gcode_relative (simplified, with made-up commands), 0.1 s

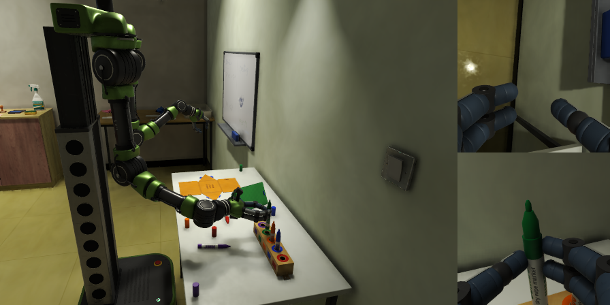R 576 -424 897, 96 -26 -11, -26 -96 2, 10, tips 0 -13 144, 12 14 146, -12 14 146. L 477 471 980, 41 35 -84, 90 -2 43, 29, tips 0 24 145, 12 -22 146, -12 -22 146. Base. Camera 209 -1281 1458, 23 91 -34, 97 -24 3

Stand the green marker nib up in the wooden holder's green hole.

T1 G91 G1 X-0.2 Y0.0 Z-5.9 A0.0 B0.0 C0.0 S0.0
T2 G91 G1 X0.0 Y0.0 Z0.0 A0.0 B0.0 C0.0 S29.3
